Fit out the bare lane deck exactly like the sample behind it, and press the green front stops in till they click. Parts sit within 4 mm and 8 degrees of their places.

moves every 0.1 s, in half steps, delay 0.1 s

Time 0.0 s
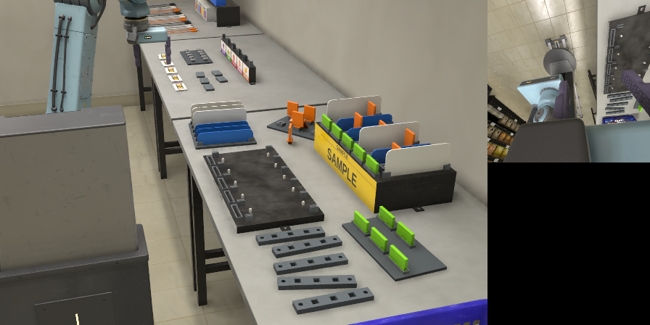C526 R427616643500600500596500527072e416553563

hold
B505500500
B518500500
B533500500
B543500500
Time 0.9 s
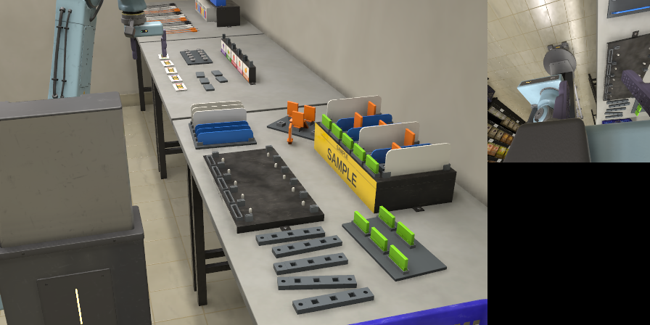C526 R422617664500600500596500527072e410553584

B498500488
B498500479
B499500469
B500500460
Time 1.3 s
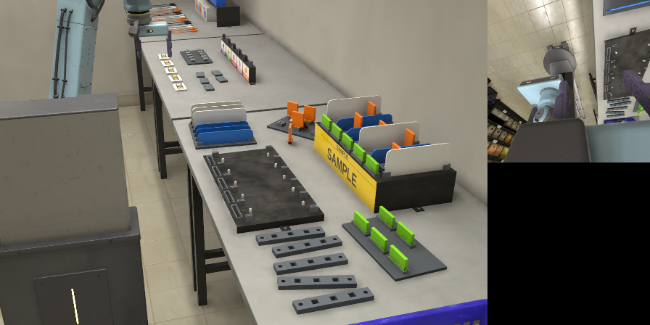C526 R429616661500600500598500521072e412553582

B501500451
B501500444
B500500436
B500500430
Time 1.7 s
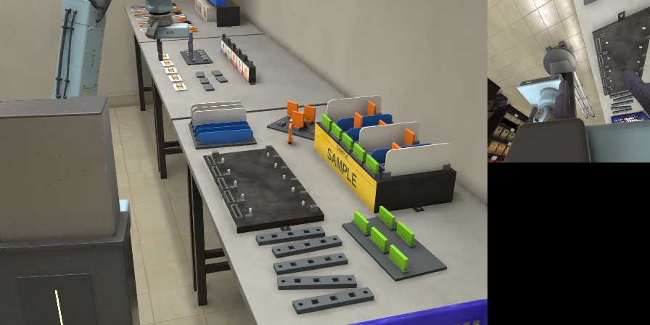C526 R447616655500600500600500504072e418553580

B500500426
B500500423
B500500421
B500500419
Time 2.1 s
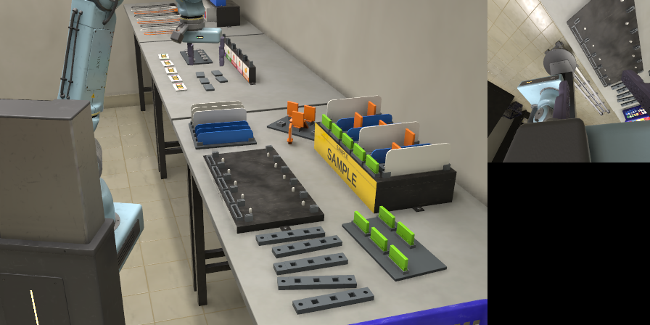C526 R470616641500600500598500481072e424553574

B500500420
B500500421
B500500422
B500500427
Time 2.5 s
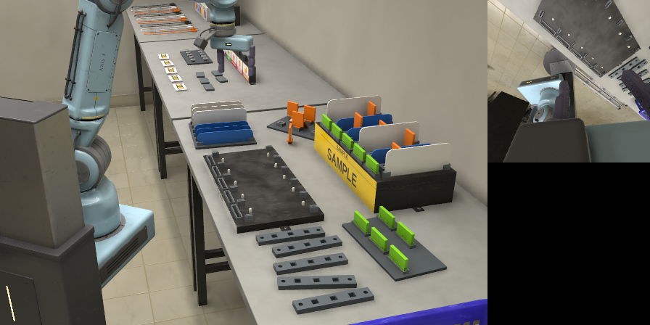C526 R488616624500600500592500461072e428553569

B500500434
B500500439
B500500445
B500500451
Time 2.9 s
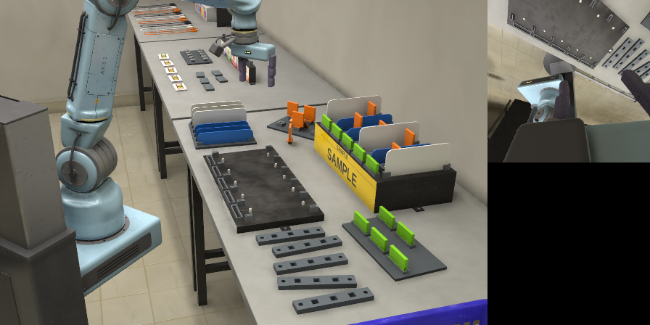C526 R501616605500600500582500443072e432553563

B500500460
B500500470
B500500480
B500500489
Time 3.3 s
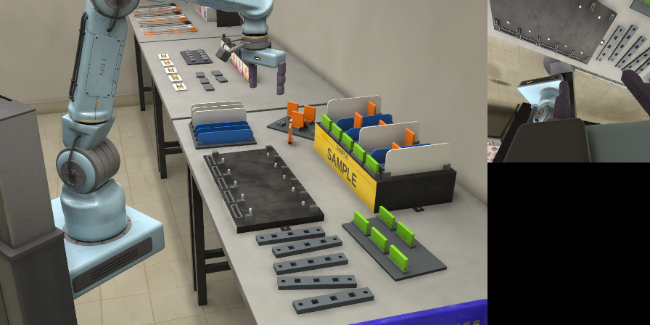C526 R506616592500600500575500434072e433553558

hold
hold
hold
hold
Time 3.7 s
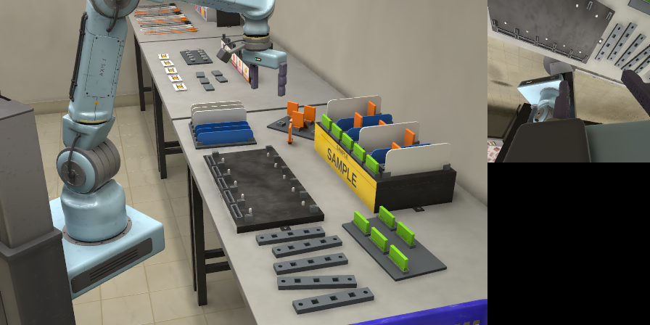C526 R507616592500600500575500434072e433553558

R509528479500506500472
R519558457500512500500
R528580442500518500500
R530588436500520500500
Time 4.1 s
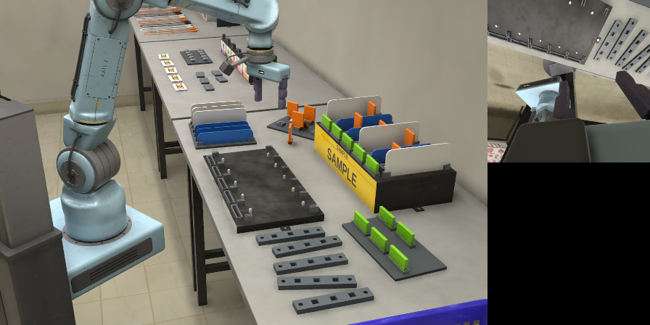C526 R510627584500600500569500428052e437554555

R533596430500520500500
R533594428500520500500
R533594430500520500500
R533594430500520500500e559532458
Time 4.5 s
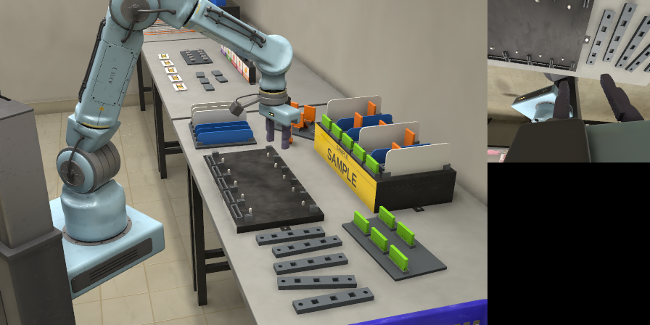C526 R517645570500600500559501419044e446557550

R533594432498520498500e559536458
R531594430498522498500
R533596430500522500500
R533592432500520500500
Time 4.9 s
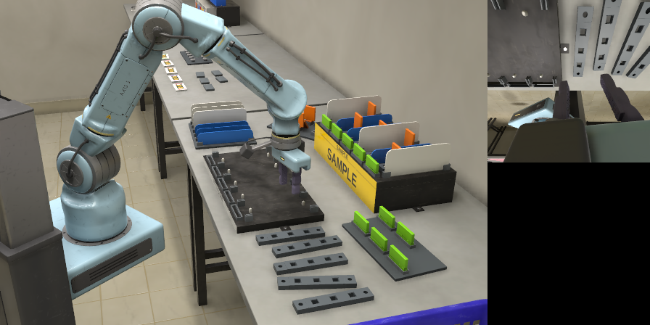C526 R525669553500600500543500410044e462567539

R528580442500516500500
R521562455498514500500
R512534473
hold
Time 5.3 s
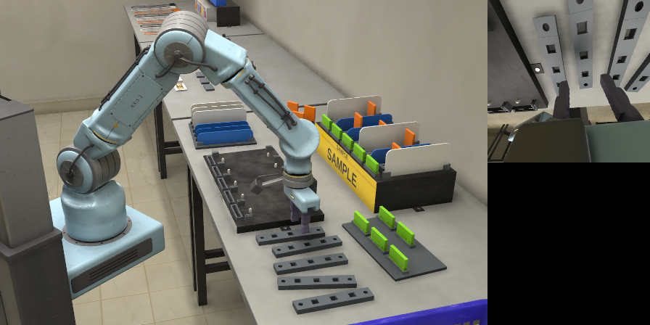C526 R530683543499600500534500406044e471575534

R500498500500500498500
hold
hold
R508518499500502500500
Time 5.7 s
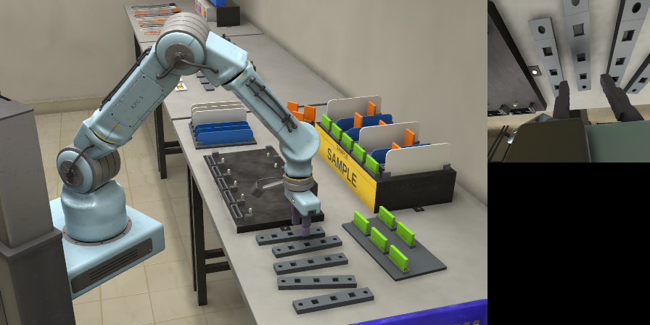C526 R530682543500600500534500406044e471575534

R518534499
R522540499500504502500
R520536499
R512538495
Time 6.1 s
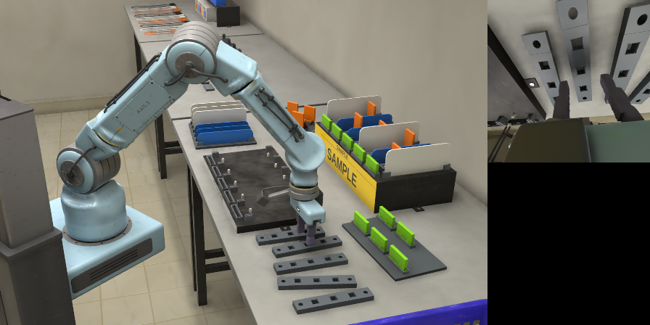C526 R534690543499600500532500405044e477581534

R506536494
R500522498
hold
hold
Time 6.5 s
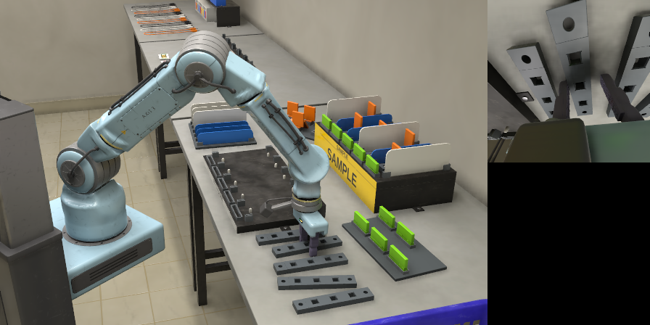C526 R534695542499600500532500405044e480584533

R500498498500500500460
R500500498500500500460
R500500500500500500460
hold
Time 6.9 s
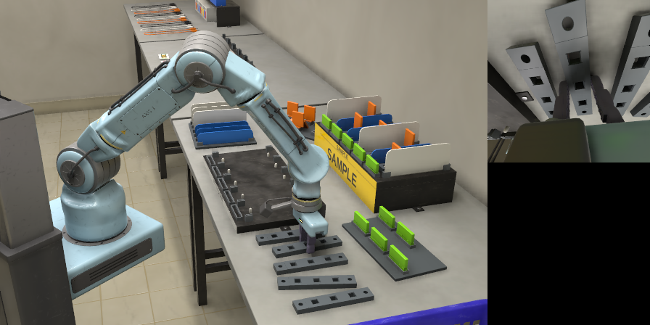C526 R534695542499600500532500405030e480584533

hold
hold
hold
hold
R497464510e482480501
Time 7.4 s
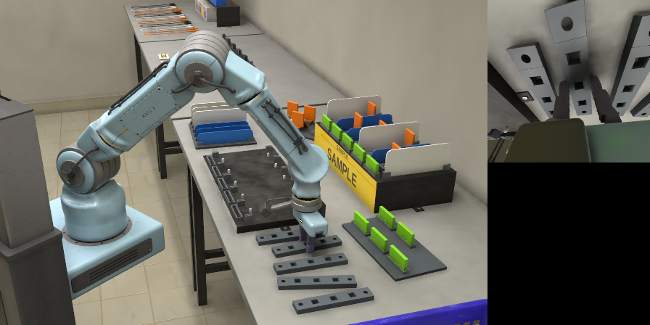C526 R534695542499600500532500405029e480584533

R492432528500502500500e465460512
R480432565
R471456600
R466468620500502500500
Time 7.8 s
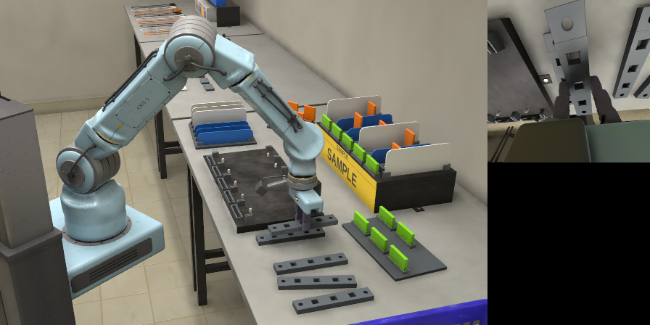C526 R531683555500600500531500405029e474575540

R462474622
R462480620
R464482620500502500500
R464486622e490490559
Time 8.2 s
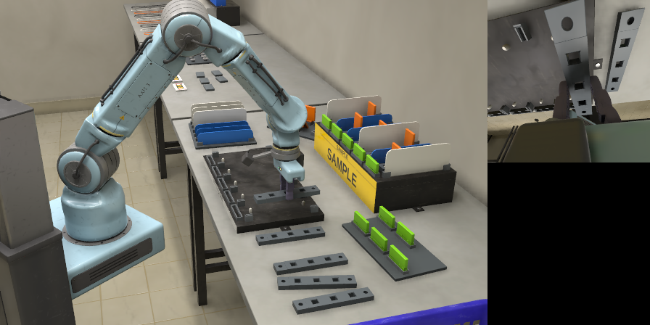C526 R522678582500600500529500404029e470570556

R462488624
R462492622500502500500
R462496622
R464500624
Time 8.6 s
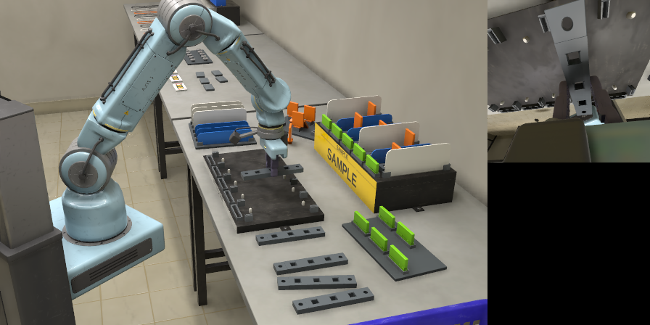C526 R514676609500600500528500404029e468569570

R464504622502502500500
R462506624
R462508622500502500500e505522571
R464510620
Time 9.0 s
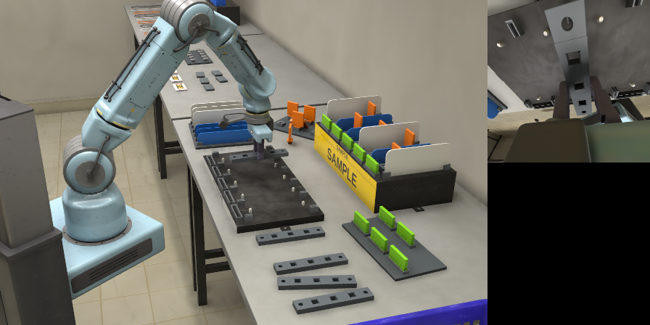C526 R505677636500600500527500404029e469573586

R466514616500502500500
R472524590
R482534557
R492524526
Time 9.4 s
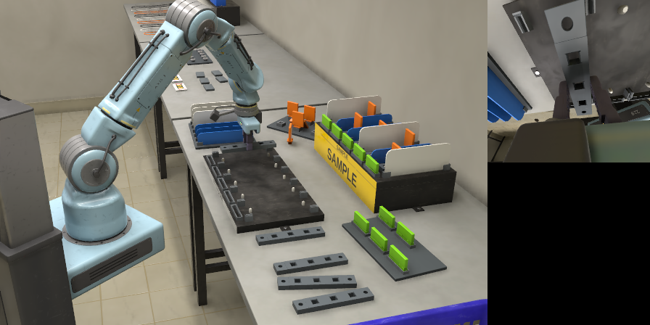C526 R499682655500600500526500403029e470580600

R497508508
hold
hold
R496504496
R494508496
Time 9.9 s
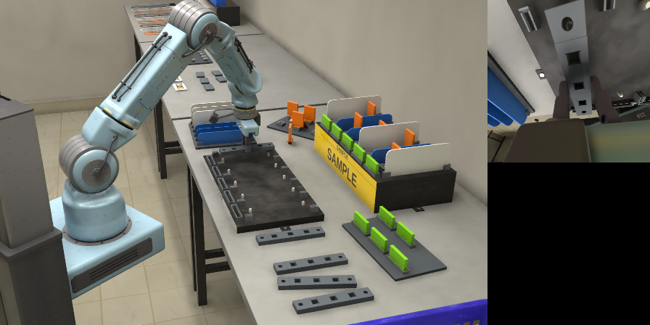C526 R499684656500600500526500403029e470580601

R496510498
R498512498
R500522498
R500530500
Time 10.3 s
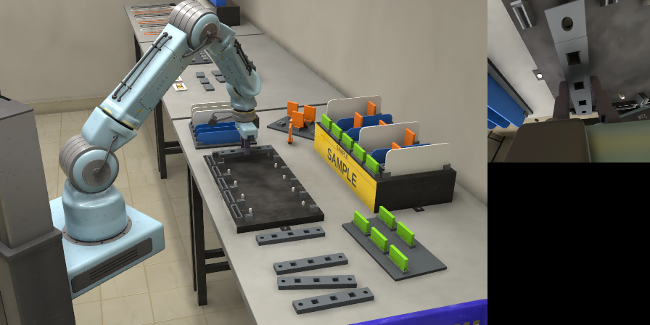C526 R498686656500600500526500403029e471582602

R500522500
hold
hold
R500502500502500500515
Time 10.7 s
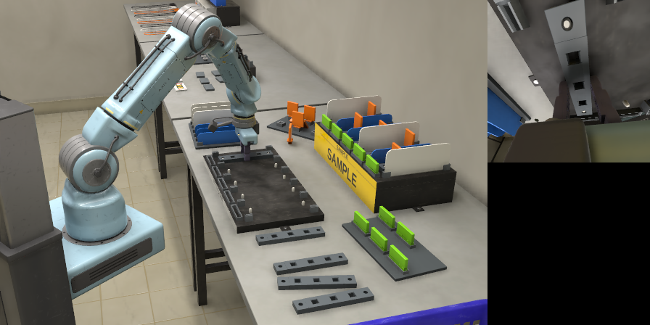C526 R498690656500600500526500403029e472583603

R500502502
R500502502500500500500
hold
hold
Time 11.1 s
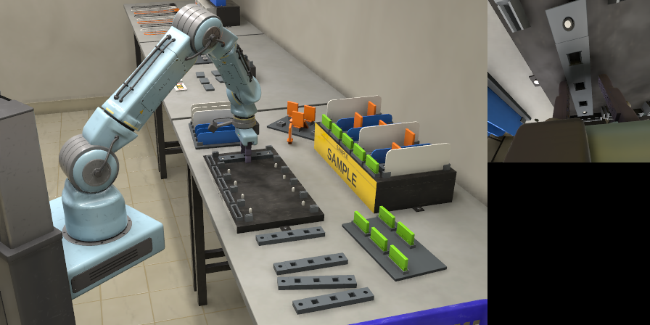C526 R498690656499600500526501403044e472583603

hold
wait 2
R500464494
R503432482
R512432443500500502500
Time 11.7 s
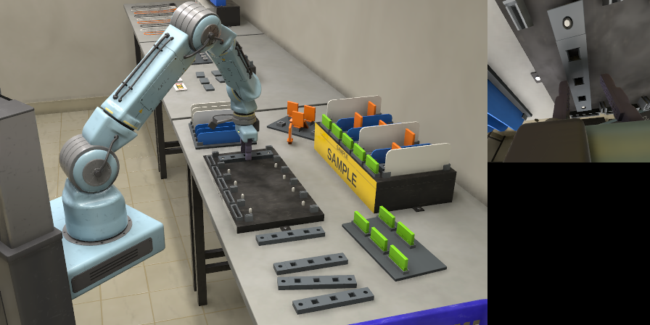C526 R498683654500600501526501403044e469579599

R520456407498500506500e497462424
R524474385497500508500e502468416
R522484379500502506500e497474420
R522492381500502506500
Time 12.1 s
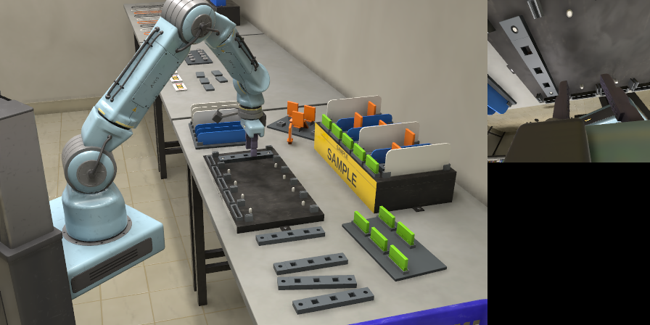C526 R503676632496600500525501403044e468572582

R524494377498500506500
R524500377498500506500
R522506381498500506500
R524510379498502506500
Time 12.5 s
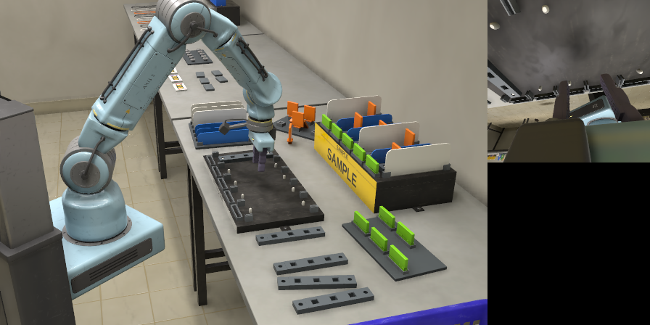C526 R508676605491600498525501403044e468569568

R524512379498502506500
R524514377498500506500e512508435
R524516381498500506500
R524518381498500506500
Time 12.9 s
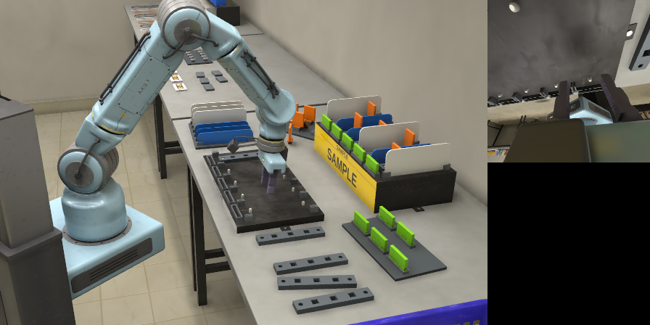C526 R514679578487599497524500403044e470570554

R521520387498500506500
R521518399500502504500
R515514423500502504500
R509508456
